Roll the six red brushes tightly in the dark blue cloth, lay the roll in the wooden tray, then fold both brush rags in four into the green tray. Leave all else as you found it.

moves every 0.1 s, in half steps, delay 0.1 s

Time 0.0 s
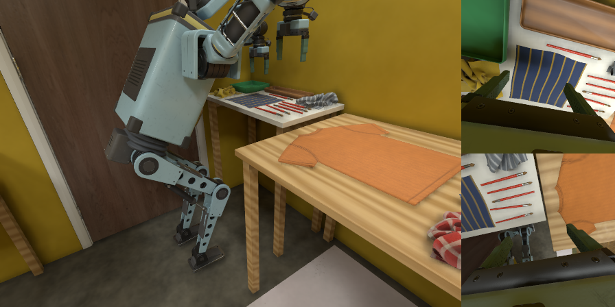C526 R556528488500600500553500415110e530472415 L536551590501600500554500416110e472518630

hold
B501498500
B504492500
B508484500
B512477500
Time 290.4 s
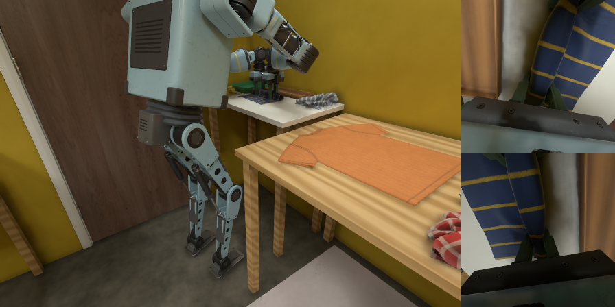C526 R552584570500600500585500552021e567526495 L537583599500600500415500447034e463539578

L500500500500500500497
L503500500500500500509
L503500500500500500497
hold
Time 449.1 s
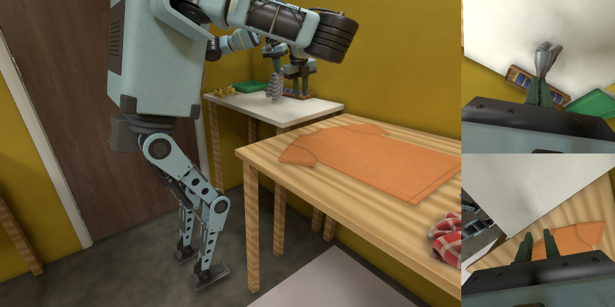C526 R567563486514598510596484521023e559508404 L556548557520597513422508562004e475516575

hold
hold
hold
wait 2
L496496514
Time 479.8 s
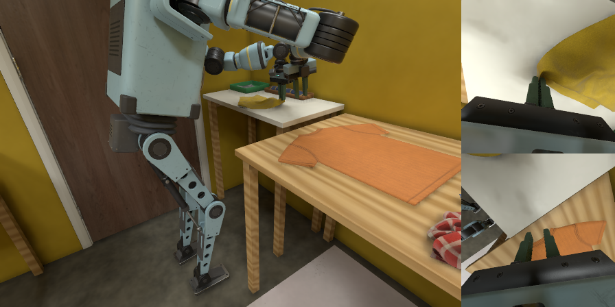C526 R567563486514598510596484521023e559508404 L558575532506600504439500579003e479529548

hold
L500500500
hold
L500500500498502501500
hold
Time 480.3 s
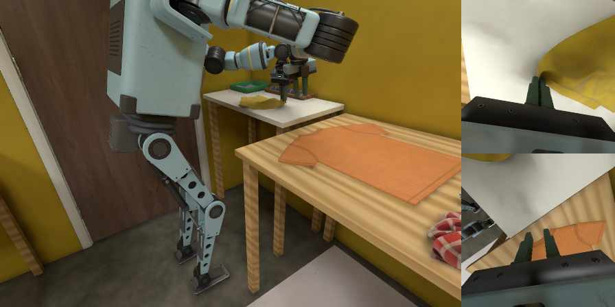C526 R567563486514598510596484521023e559508403 L558576530506600504439500579003e480528546

hold
L502506499
L503512495498504501500
L504516492497506505500
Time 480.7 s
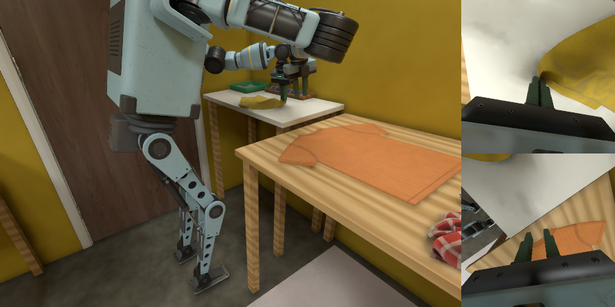C526 R567563486514598510596484521023e559508403 L559576530506600504439501579003e480528546

L505518491497508505500
L508518491497508505500
L506518492498506504500
L505514493498506504500
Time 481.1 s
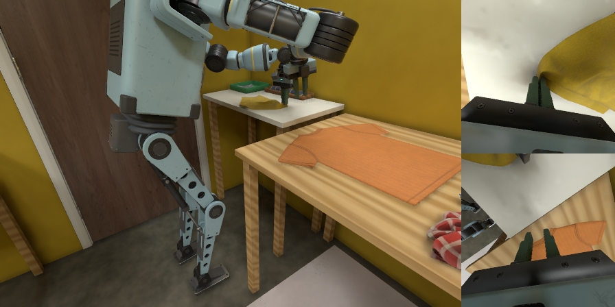C526 R567563486514598510596484521023e559508403 L560580528502600501444500583003e483525543

L503510495
hold
hold
hold
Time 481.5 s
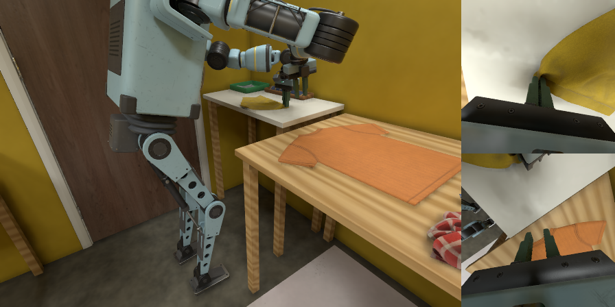C526 R567563486514598510596484521023e559508403 L561582527500600500446500584003e485523540

hold
L500500500500500500514
hold
hold
hold
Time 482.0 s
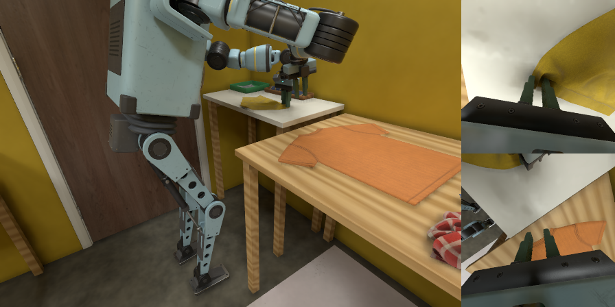C526 R567563486514598510596484521023e559508403 L561582527500600500446500584017e485523541

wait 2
L502498496502500499500
L505494491502500496504e502496506
L507484489503498495500
L506474492505492493500
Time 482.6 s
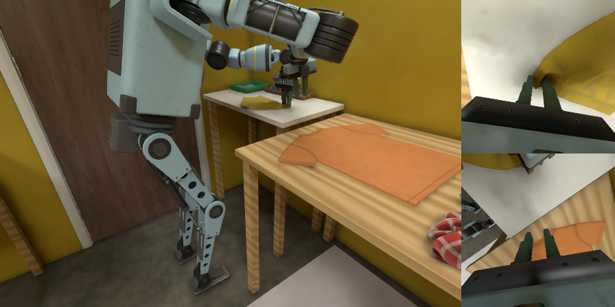C526 R567563486515598510596484521023e559508403 L561581526502600501446500584021e485523541

L500466497504488492500
L497462505502484493504
L491462518502478493500
L489468530502472493500
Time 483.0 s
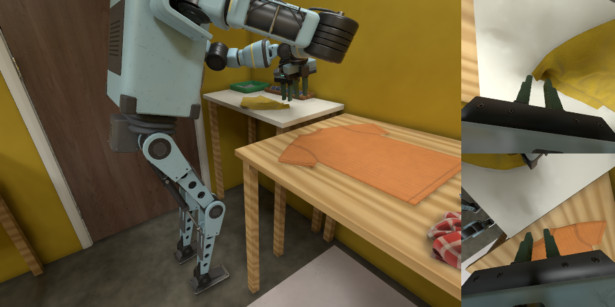C526 R567563486514598510596484521023e559508403 L561572527508600505435502576025e483525545

L485480541499468496500
L481488549497466497500
L481490555497464497500
L481490555497464497500
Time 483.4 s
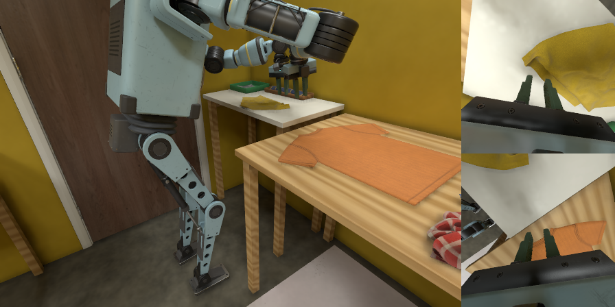C526 R567563486514598510596484521023e559508403 L558569536510599506420505560025e479528550

L481492555497464497500
L481492555497462497500
L479492556499462496500
L480494554497464497500
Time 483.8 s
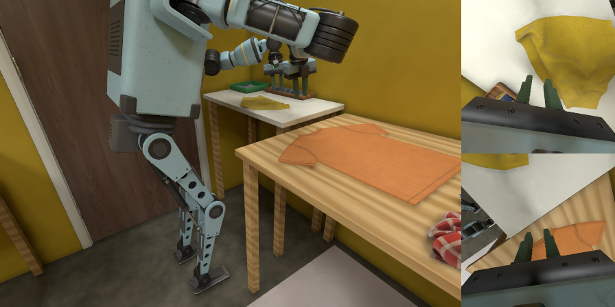C526 R567563486514598510596484521023e559508403 L554567548511599507407508535025e474531556

L481502552496466501500
L483510551495464504500
L483514548495464504500
L484516550494464505500
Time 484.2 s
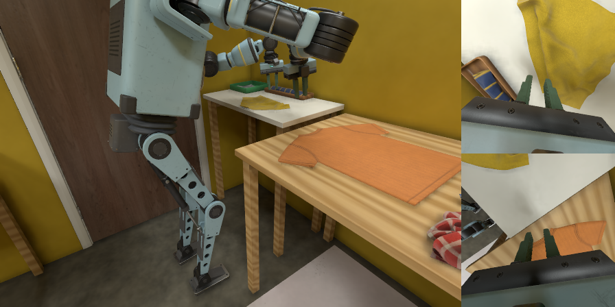C526 R567563486514598510596484521023e559508403 L550568560509599506401508508025e471533561

L484518550494464505500
L483518548494466505500
L483518548494466505500
L485516547495466507500
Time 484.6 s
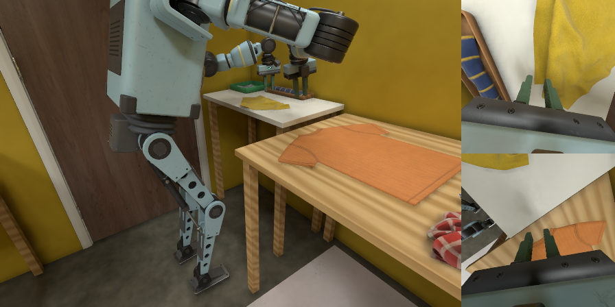C526 R567563486514598510596484521023e559508403 L546572570504600503402504481025e469534563

L488512539497472505500
L491508526497480503500
L496504514498490501500
hold
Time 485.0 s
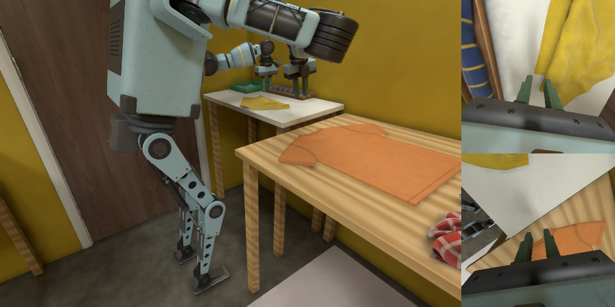C526 R567563486514598510596484521023e559508403 L543574578500600500407500462025e468533566

L502500499500500500500
hold
hold
hold
R500502506500508500500 L500502500500492500500
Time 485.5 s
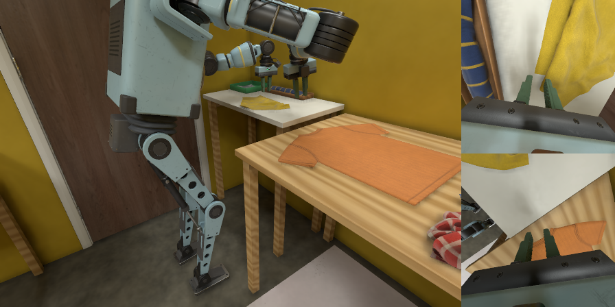C526 R567563486514598510596484521023e559508403 L544574578500600500408500462025e468532566

R499504514500516503500 L499502498500482500500
R498504525500524506500 L500502497500472500500
R497506531500532506503 L503502497500466500500
R496506532501534504500 L502504499500464500500
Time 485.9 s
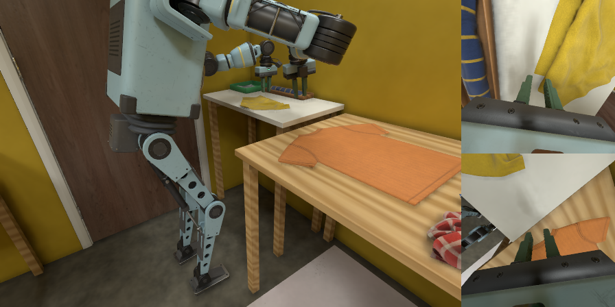C526 R566564490513599508599486507023e559511410 L544575577500600500415500447025e469533564

R497508531501534504500 L502504499500464500500
R499508533500534506500 L502502496500464500500
R497508534500536506500 L502502496500462500500
R496506532500534506500 L500502497500462500500
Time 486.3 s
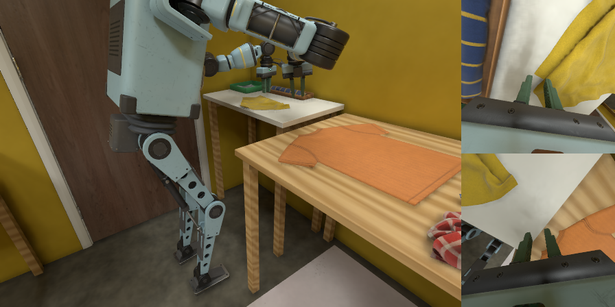C526 R566565496511599505598490483026e559513417 L544575577500600500430500428025e469534562

R496506532500534506500 L500502497500464500503
R496506532501534504500 L502504496500464500500
R496508532501534504500 L502504499500462500500
R497508534500534506500 L502502499501464502500
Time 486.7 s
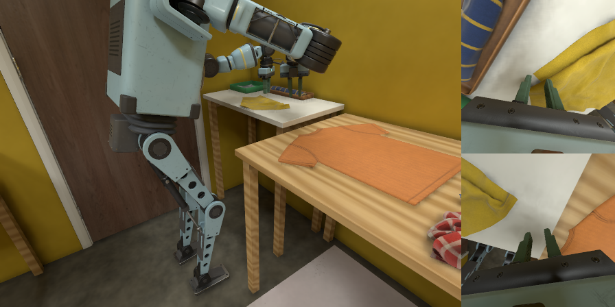C526 R565567503508600502591494458026e558516425 L544576576500600500453500412028e470535559

R497506534500536506500 L502502496501464502500
R496506532500536506500 L503502497500462500500
R496508532501534504500 L500504497500464500500
R496508532501534504500 L500504497500464500500
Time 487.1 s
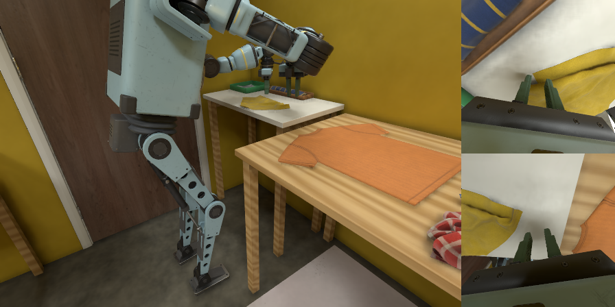C526 R564568510504600500576497435026e556519434 L545576576500600500480500402028e471535557

R496510532500534506500e493504532 L502504496500464500500
R496514532501534504500 L502502499500462500500
R496518535500534503500 L500504497500462500500
R494524536501534502500 L502502496500464500500
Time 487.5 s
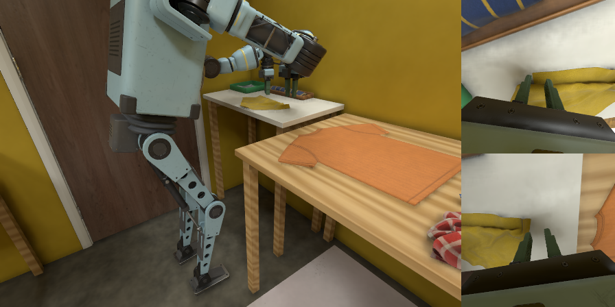C526 R564571518501600500556499417026e554520442 L545577575500600500509500400028e472536554

R494532536501534502500 L500502497500466500500
R496530529500528500500 L502502499500472500500
R498520520500520500500 L502502499500480500500
R498510510502510499500 L502500499500488500500
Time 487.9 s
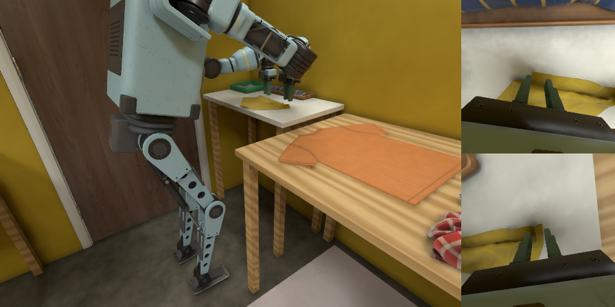C526 R562577525500600500535500406026e550523450 L545578575500600500534500406028e472536552

hold
R500500500500500500500
R502500499
hold
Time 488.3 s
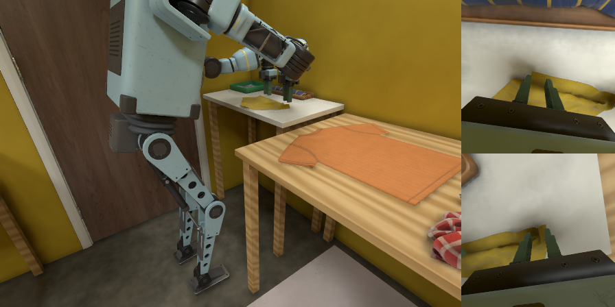C526 R562578526500600500530500405026e550524451 L545578574500600500539500408028e473536551

R500506500 L500506500
R499514498 L499512498
R499524498 L500520497
R499530498 L500524497
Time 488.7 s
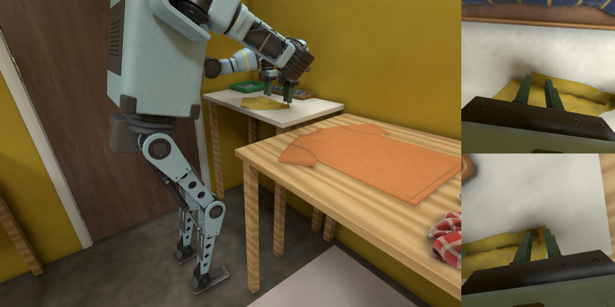C526 R562580526500600500530500405026e549524451 L545579574500600500539500408028e472536551

R500526500 L500520497
R502518499 L502514499
L502508499
R499504498 L500504500500500500497
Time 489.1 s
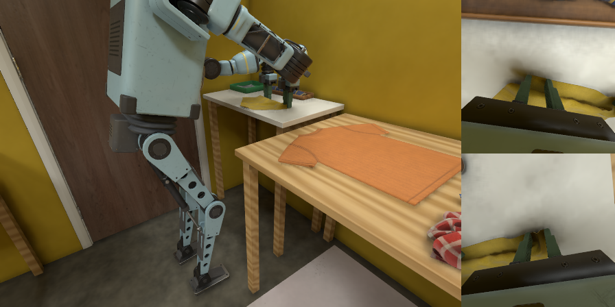C526 R562585526500600500530500405026e548526451 L545583574500600500539500408028e472536551

L499504498500500500509
R500502500
hold
hold
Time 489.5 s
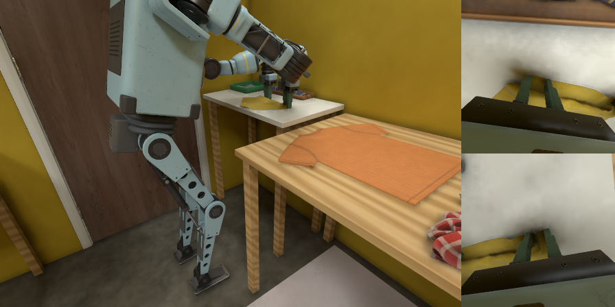C526 R562585526500600500530500405026e548526451 L545583574500600500539500408027e472537550

hold
R500504500 L500506500
hold
hold
R500506500 L500508500
R500508500
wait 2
R500508503500500500497 L500508500500500500496
R497508505500500500494
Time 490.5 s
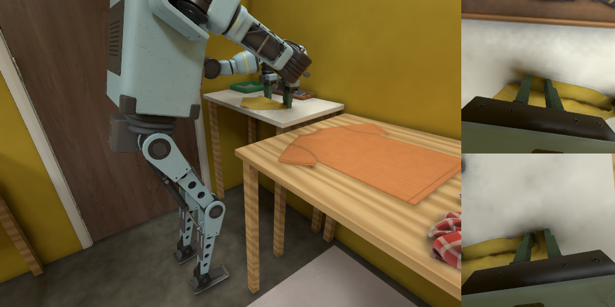C526 R562585526500600500530500405025e548526451 L545583574500600500539500408025e472536551

R496508508 L498506501498500501496
R496508508500500500495
R496508508 L498506501500500500496
R496508508500500500497
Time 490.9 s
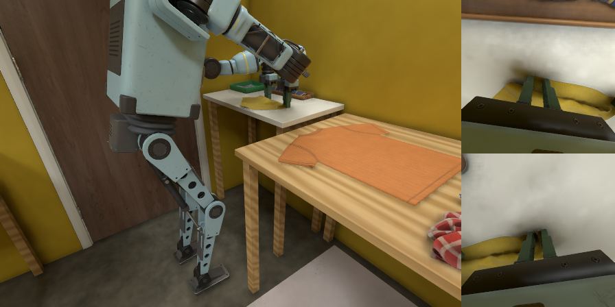C526 R562585527500600500530500405015e547526452 L545583574501600500538500408016e472537551

R496508508 L500506500501500502496
R496506508501500502496
R494506515 L498506501498500501496
R492506522498500501497
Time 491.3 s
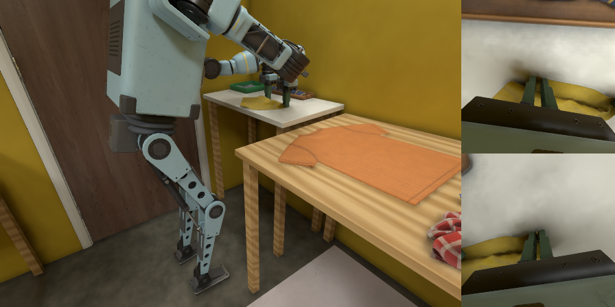C526 R561585529500600500530500405008e547526453 L546583574500600500538500408010e472536550

R493506516 L498506501500500500497
R498506507500500500497
hold
R498506501
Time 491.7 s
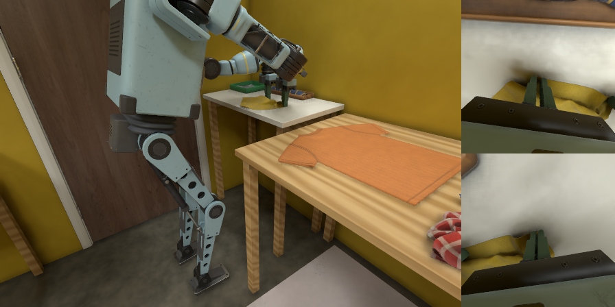C526 R560585531500600500530500405002e546526456 L546583574501600500538500408008e472537550

R498506501500500500504 L498506501498500501497
L498506501498500501504
L498506501501500502504
hold
hold
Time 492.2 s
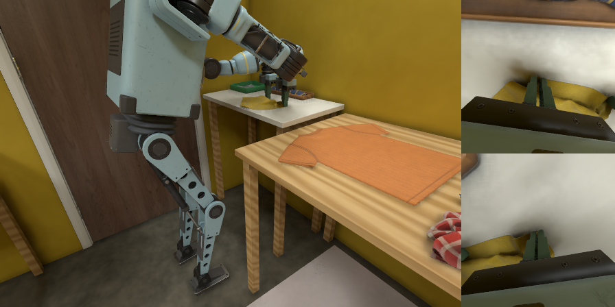C526 R560585531500600500530500405003e546526456 L546583574500600500538500408007e472536550

hold
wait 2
R498506501500500500490 L498506501498500501490
hold
hold
